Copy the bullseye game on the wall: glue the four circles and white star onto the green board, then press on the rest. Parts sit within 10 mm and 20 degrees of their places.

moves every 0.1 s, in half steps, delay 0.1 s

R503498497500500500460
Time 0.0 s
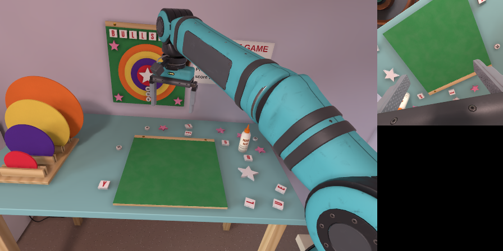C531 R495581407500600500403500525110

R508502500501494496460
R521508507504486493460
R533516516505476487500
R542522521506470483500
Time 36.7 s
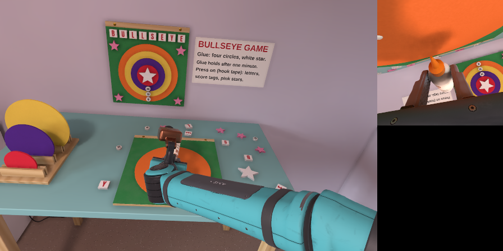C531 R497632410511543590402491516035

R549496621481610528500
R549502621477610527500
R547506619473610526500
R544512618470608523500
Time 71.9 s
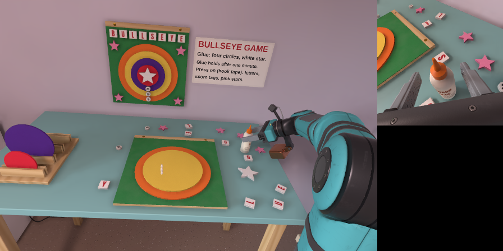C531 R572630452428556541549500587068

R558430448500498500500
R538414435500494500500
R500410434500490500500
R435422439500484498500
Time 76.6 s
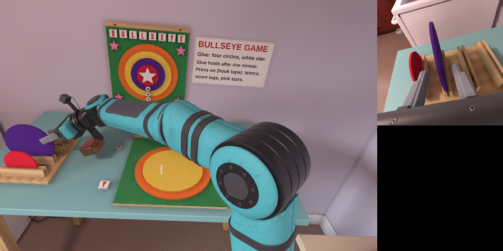C531 R388619410413550499499500600042

hold
hold
R500498498500500500460
R501498496500500500460
R501496496500500500460
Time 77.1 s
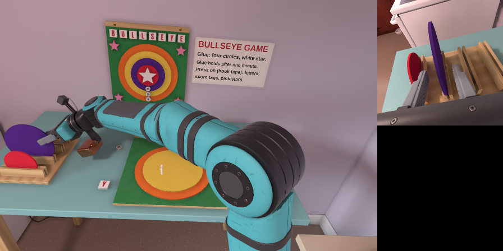C531 R386620410413550499499500600042

R501496496500500500479
hold
hold
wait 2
R502482499
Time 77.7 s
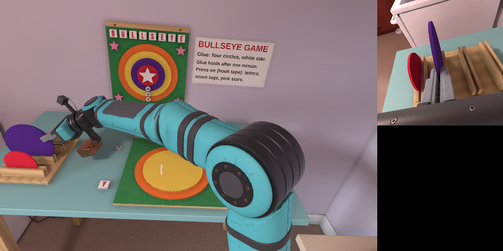C531 R386620410414550499499500600004

R502462499
R502434499
R509414498
R532414497492504498500
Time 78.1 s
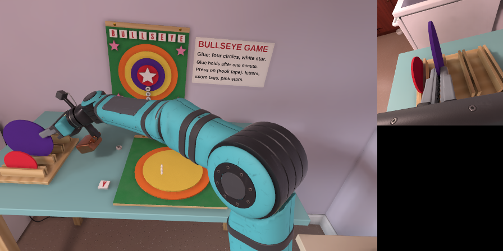C531 R386614410414550499499500600004

R564426499482508498500
R607450499468514494500
R642468499459520490500
R665484499454524487500
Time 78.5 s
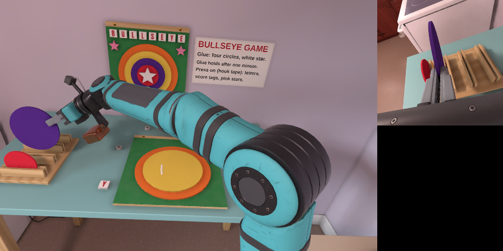C531 R398603410414552498504511599004

R673494499450524486500
R675504499450524486500
R673510501448526487500
R673512499448526487500
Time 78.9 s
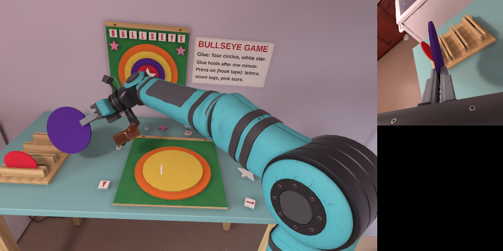C531 R425602411418557494519537591004

R673516499448528487500
R675518499447526489500
R673518499447526489500
R673520499447526489500
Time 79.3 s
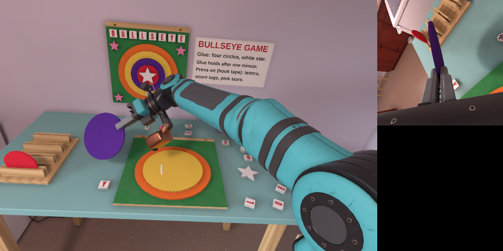C531 R454605411420559489535560571004

R673522499447528489500
R673526499447528491500
R669530498447528491500
R659534497450524492500
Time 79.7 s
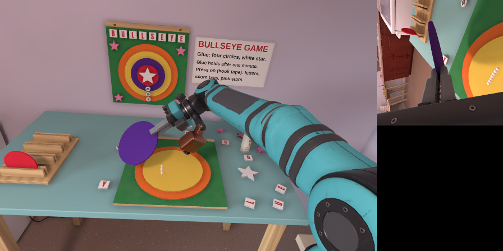C531 R482609411421559484548576544004

R643540498454522493500
R607540499466516496500
R570536499478510497500
R535524498
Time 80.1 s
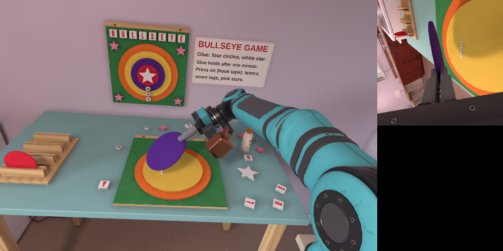C531 R504615411421557479554582518004

R515512499496502499500
hold
R500500498
hold
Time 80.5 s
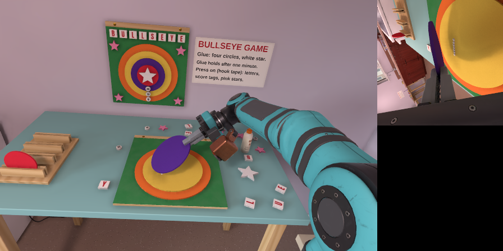C531 R507618411421557478555582515004

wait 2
R499508498
R497518497500500498500
R497524497
R499524498
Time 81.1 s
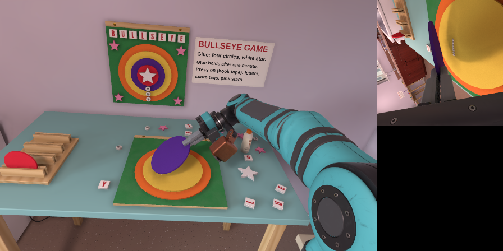C531 R507619411421557478555582515004

R500518498
R500514498
hold
R500502498500500500532
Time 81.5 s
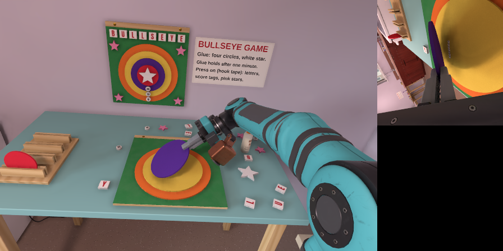C531 R506623411421558478556582515004

hold
hold
hold
R500500498
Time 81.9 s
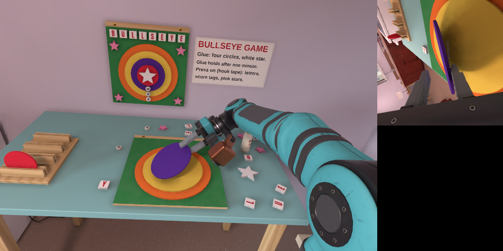C531 R506623411421558478556582515036

R506508499
R512520501
R520540503
R524556504
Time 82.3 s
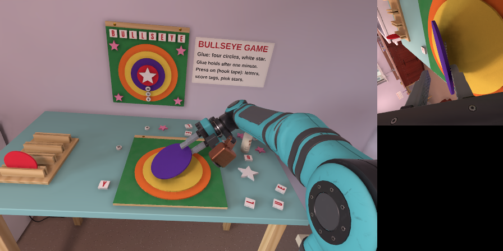C531 R507625411421558478556582515036

R522560503
R518556502
R510542500
R508528500
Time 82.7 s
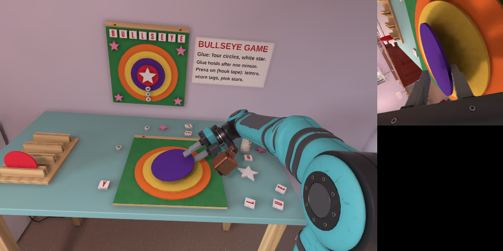C531 R511635412421558478555582515036

R512512501
R522504503
R532500506
R537498509
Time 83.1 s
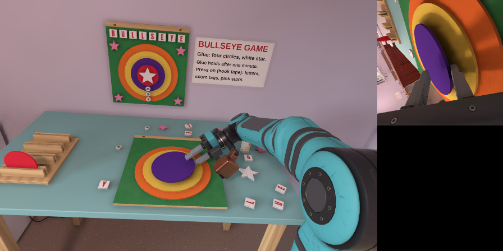C531 R513638413421558478556582515036

R539498509
R535496507
R524498504
R512498501
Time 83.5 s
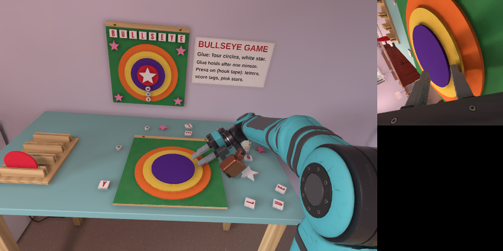C531 R519638415421558478556582515036

hold
hold
R506484499502500500500
R516470504506502501532
R544454515526510502500
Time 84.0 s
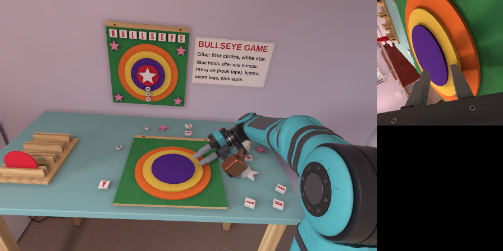C531 R520638415421558478556582515036

R575446529547518501500
R609446543573526497500
R631452552589532491500
R644460558597538480500
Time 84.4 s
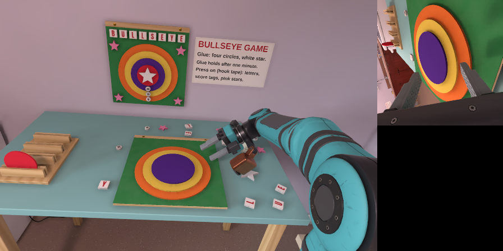C531 R530630419420560497557578528068

R652466560598542470500
R656472562592546459500
R657476565586548451500
R646482566573548446500
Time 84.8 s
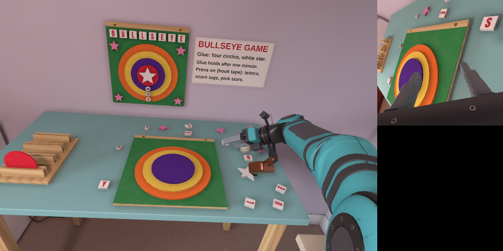C531 R554624429432557546573547549068

R626490566558544446500
R587500558537534458500
R549508545521522472500
R520508528
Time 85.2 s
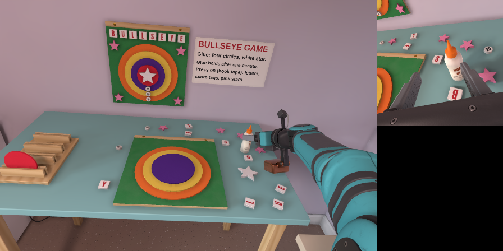C531 R575622440462550578591507540068

hold
hold
hold
R500498500500502500500
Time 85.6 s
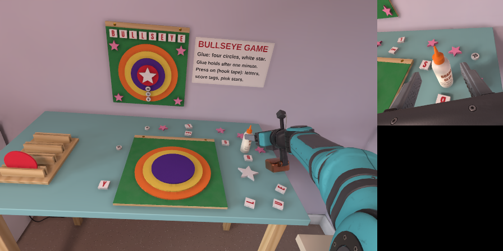C531 R577624443469549582593500535068

hold
R499500504
R495506511
R490514526
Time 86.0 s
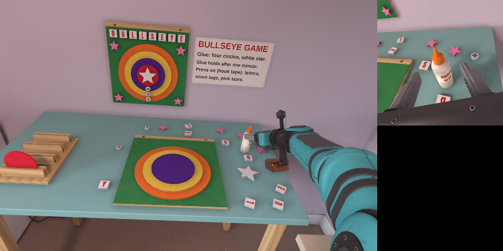C531 R577624444470549582594500535068

R484524541
R483526545
R484522539
R490512524
